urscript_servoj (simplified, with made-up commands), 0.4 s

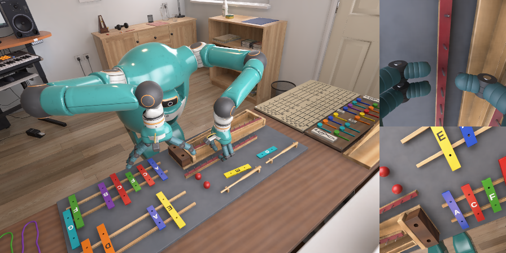R joints 125 87 -83 112 -73 90 -7, 474 -270 173, -1 0 -100, -50 -86 0, 126, tips 0 -102 126, 12 102 129, -12 102 129. L joints 121 36 -88 89 -77 81 -109, 476 -15 44, -13 2 -99, -99 10 13, 25, tips 0 22 130, 12 -20 131, -12 -20 130. Torso joints 354. Base. Camera 956 -511 662, -66 49 -57, 64 77 -7
right: servoj([2.1844, 1.5203, -1.4544, 1.9576, -1.2715, 1.5634, -0.1298])
right: rq_move(0)
right: set_thumb([0.000, -0.102, 0.126])
right: set_index([0.012, 0.102, 0.129])
right: set_middle([-0.012, 0.102, 0.129])
left: servoj([2.1067, 0.6312, -1.5321, 1.5476, -1.3511, 1.4175, -1.9030])
left: rq_move(205)
left: set_thumb([0.000, 0.022, 0.130])
left: set_index([0.012, -0.020, 0.131])
left: set_middle([-0.012, -0.020, 0.130])
set_torso([0.354])
set_base([0.000, 0.000, 0.0000])

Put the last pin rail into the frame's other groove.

right: set_index([0.012, 0.103, 0.128])
right: set_middle([-0.012, 0.103, 0.128])
left: servoj([2.0948, 0.6293, -1.5349, 1.5461, -1.3579, 1.4075, -1.9060])
left: rq_move(224)
left: set_thumb([0.000, 0.016, 0.130])
left: set_index([0.012, -0.016, 0.131])
left: set_middle([-0.012, -0.015, 0.130])
